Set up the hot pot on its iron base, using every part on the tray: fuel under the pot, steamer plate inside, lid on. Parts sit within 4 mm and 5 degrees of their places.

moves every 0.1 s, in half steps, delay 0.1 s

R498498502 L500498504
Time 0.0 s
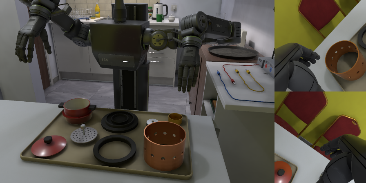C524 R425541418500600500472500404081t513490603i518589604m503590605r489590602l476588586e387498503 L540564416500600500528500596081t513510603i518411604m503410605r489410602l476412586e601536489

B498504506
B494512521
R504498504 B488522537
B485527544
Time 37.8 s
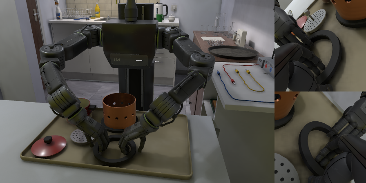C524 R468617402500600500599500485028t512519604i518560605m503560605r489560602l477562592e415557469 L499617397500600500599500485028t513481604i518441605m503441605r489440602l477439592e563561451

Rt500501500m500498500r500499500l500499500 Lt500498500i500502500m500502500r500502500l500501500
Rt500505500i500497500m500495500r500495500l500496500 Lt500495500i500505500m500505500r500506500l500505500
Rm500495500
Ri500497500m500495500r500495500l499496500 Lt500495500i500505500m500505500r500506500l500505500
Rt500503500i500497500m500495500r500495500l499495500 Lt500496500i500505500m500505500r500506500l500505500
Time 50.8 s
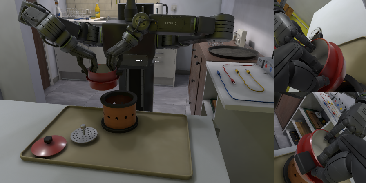C524 R462566443505600503593494537000t513533604i518543604m504542605r489545602l477551591e395518487 L485565452493600497593508537000t513468604i518457605m503459604r490457602l477451591e587529463

R558540492e524538463 L558542490
R529534496 L531534496
R510520499 L512520500
hold
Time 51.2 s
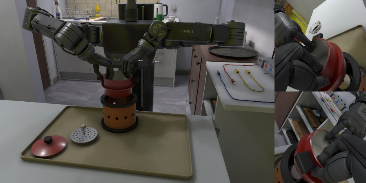C524 R472572441506600503593493537000t513533604i518543604m504542605r489545602l477551591e399523482 L495572450493600497593507537000t513468604i518457605m503459604r490457602l477451591e594534467

hold
R500498502498502500500
hold
hold
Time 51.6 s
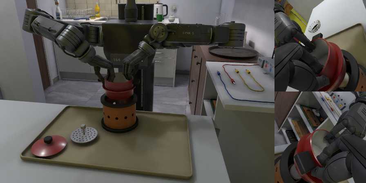C524 R472573441506600502593494537000t513533604i518543604m504542605r489545602l477552591e399523482 L495573450494600497593507537000t513468604i518457605m503459604r490457602l477451591e594534467

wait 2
R497498504
L497498504
R495498503
Ri498483490r502491496 Lm501505497l498502500
hold
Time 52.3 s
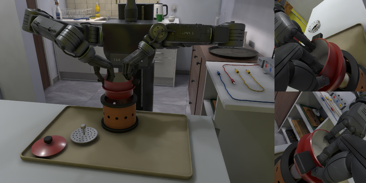C524 R472573441506600502593494537000t513533604i518543604m504542605r489545602l477552591e398523482 L495573450494600497593507537000t513468604i518457605m503458604r490457602l477451592e594534467

L500498502
Lt504462475i497524486m501505498l498504499
R500500502 L500500502
R500510502498502498500 L498510502498498500500
R497522504 L497520504
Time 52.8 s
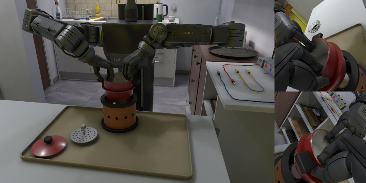C524 R472573441506600502593494537000t513533604i518544604m504542605r490545602l477552591e398523482 L495573450494600497593507537000t513468604i518457605m504458604r490457602l477451592e594534467

R497536504498502498500 L497534504498498500500
R499544504e491540493 L500544502
R500544502e495536491 L500544502
R500538502 L500538502
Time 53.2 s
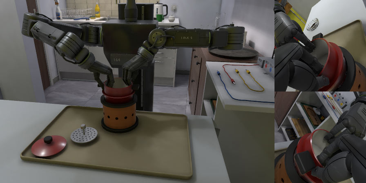C524 R471579441507600501593493537000t513533604i518543604m504542605r490545602l477552591e397527482 L494579450494600496593507537000t513468604i518457605m504458604r490457602l477451592e594537466

R500528502 L500530502
R499520504t505537475i498483492r501491495 L500522502
Lm500504498l499504499
R500504502
